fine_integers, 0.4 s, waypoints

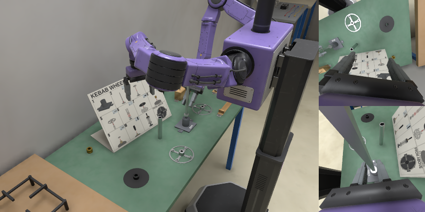R 333 5 142, -1 70 -71, 100 1 0, 30. L 398 303 325, 0 0 -100, 50 87 0, 94. Base. Camera -180 1020 865, 47 -69 -55, -83 -56 0
33292,452,14155,-17479,-17745,-7208,2969,39819,30260,32480,8091,30354,46,9400,0,0,0

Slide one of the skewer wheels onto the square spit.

33187,-824,14555,-17515,-17797,-7170,2970,40821,29488,32280,8601,30148,-213,5400,0,0,-11
